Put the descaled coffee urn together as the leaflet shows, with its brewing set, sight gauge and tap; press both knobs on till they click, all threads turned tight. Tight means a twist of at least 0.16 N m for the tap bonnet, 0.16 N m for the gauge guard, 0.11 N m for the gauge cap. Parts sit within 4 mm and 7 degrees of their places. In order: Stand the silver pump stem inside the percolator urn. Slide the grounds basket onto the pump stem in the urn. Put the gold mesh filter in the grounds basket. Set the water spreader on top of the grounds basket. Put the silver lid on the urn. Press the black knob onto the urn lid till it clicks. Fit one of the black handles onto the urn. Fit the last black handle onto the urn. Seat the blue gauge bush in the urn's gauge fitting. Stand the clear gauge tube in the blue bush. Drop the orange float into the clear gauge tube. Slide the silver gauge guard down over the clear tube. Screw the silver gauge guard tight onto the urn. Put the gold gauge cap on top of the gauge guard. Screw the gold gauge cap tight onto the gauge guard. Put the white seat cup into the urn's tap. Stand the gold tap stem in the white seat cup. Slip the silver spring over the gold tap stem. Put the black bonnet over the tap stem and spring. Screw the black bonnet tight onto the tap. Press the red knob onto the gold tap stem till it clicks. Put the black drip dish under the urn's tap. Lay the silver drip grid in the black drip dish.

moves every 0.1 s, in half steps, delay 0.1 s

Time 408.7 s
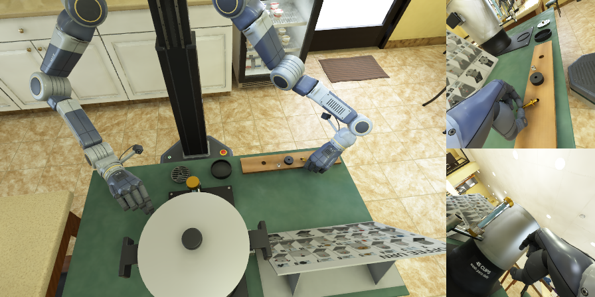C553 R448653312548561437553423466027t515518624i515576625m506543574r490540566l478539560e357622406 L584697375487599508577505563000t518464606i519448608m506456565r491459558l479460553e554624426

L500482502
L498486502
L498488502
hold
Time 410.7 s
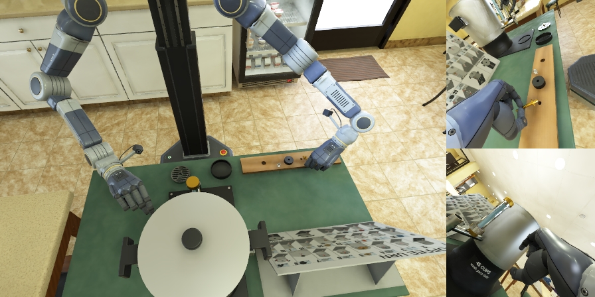C553 R448653312548561437553423466027t515518624i515576625m506543574r490540566l478539560e357622406 L584693375488599508577505564000t518463606i519448608m506455565r490458557l478459552e567613436

Le520474498
Le519474494
Le517474492
Le517474490
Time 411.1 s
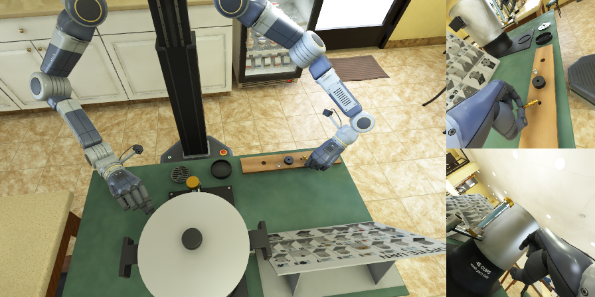C553 R448653313548561437553423466027t515518624i515576625m506543574r490540566l478539560e357622406 L584693375487599508577505564000t518463606i519448608m506455565r490458557l478459552e570608436

Le515474490
Le516474486
L496496502498500500500e513478489
L496492500496500500500e506488503
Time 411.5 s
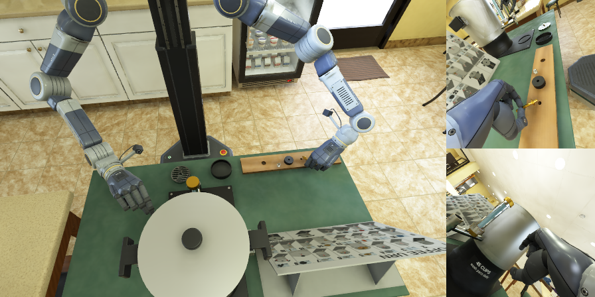C553 R448653313548561437553423466027t515518624i515576625m506543574r490540566l478539560e357622406 L584693375487599508577505564000t518463606i519448608m506455565r490458557l478459552e573602434

L494486497494500497500e504494517
L490480495492500495500
L487474493489500491500
L477466490485500486500
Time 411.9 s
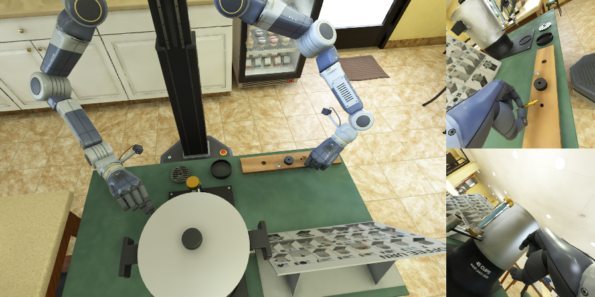C553 R448653312548561437553423466027t515518624i515576625m506543574r490540566l478539560e357622406 L583691374489599504577506563000t518463606i519448608m506455565r490458557l478459552e575599438

L465458484480500484500
L454454481476500481500
L444452480472500479500e499480566
L434452477470500479500e500472556
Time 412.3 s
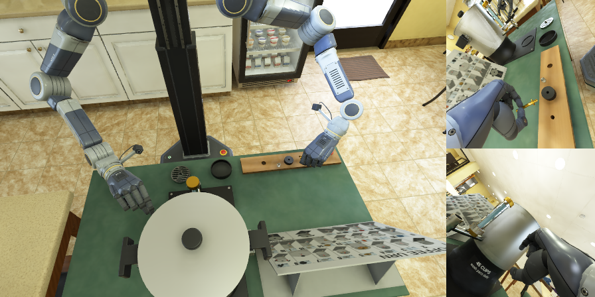C553 R448653313548561437553423466027t515518624i515576625m506543574r490540566l478539560e357622406 L577683370502599490578505563000t518463606i519448608m506455565r490458557l478459552e576595451

L428452476468500479500e499472546
L426452478466500476500
L426454478468500477500
L426456476468500477500e513460493
